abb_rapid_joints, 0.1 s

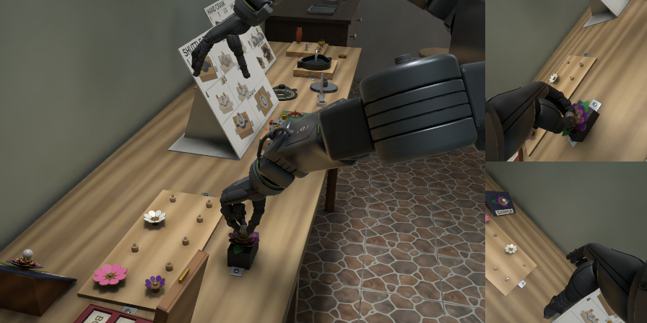R joints 119 26 -112 100 77 -67 78, 566 -56 271, 0 0 -100, 100 0 0, 81, tips 13 -10 103, 18 89 104, 3 90 105, -11 90 102, -24 88 86. L joints 104 51 -131 119 43 -38 68, 483 171 67, -2 2 -100, -91 42 3, 7, tips 13 -31 104, 20 -49 105, 5 -52 104, -8 -34 48, -18 -34 44. Torso joints 706. Base. Camera 375 938 582, 13 -88 -45, -99 -15 1
T_ROB_R: MoveAbsJ [118.9,26.3,-111.9,100.2,77.4,-66.5,78.0], vmax, fine, tool0;
T_ROB_R: g_MoveTo 80.6;
T_ROB_R: Set_thumb [12.5,-10.4,103.3];
T_ROB_R: Set_index [17.8,89.0,104.3];
T_ROB_R: Set_middle [3.3,89.6,105.3];
T_ROB_R: Set_ring [-10.6,89.9,102.2];
T_ROB_R: Set_little [-23.7,87.8,85.8];
T_ROB_L: MoveAbsJ [104.1,51.5,-131.3,119.4,43.4,-38.3,68.2], vmax, fine, tool0;
T_ROB_L: g_MoveTo 6.9;
T_ROB_L: Set_thumb [12.8,-30.8,104.0];
T_ROB_L: Set_index [20.5,-48.6,105.1];
T_ROB_L: Set_middle [5.2,-51.9,104.0];
T_ROB_L: Set_ring [-8.1,-34.3,48.0];
T_ROB_L: Set_little [-18.0,-34.1,43.9];
Set_torso [706.4];
Set_base [0.0,0.0,0.0];

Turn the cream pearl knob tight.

T_ROB_R: MoveAbsJ [118.9,26.3,-111.9,100.1,77.4,-66.5,77.9], vmax, fine, tool0;
T_ROB_L: MoveAbsJ [108.6,51.1,-137.8,114.1,62.7,-20.8,34.7], vmax, fine, tool0;
T_ROB_L: g_MoveTo 0.0;
T_ROB_L: Set_thumb [13.9,-38.2,101.2];
T_ROB_L: Set_index [19.4,-44.2,103.8];
T_ROB_L: Set_middle [5.2,-50.0,103.5];
T_ROB_L: Set_ring [-8.1,-34.8,47.4];
T_ROB_L: Set_little [-18.0,-35.0,42.9];
Set_base [-0.2,0.0,0.0];
